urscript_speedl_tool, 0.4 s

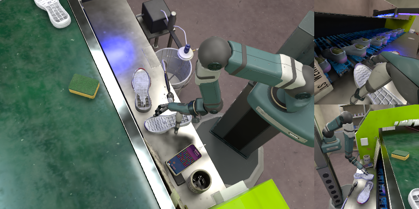R 170 1281 495, -38 81 -44, -75 2 67, 96, tips 15 -12 123, 21 104 125, 4 106 125. Camera 1356, 9 91 41, 99 -10 0

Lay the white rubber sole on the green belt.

speedl(in_tool([-0.060, 0.031, -0.018, -0.07, -0.05, 0.10]), a=5)
rq_move(0)
set_thumb([0.000, 0.005, -0.001])
set_index([0.000, -0.006, 0.000])
set_middle([0.000, -0.003, 0.000])
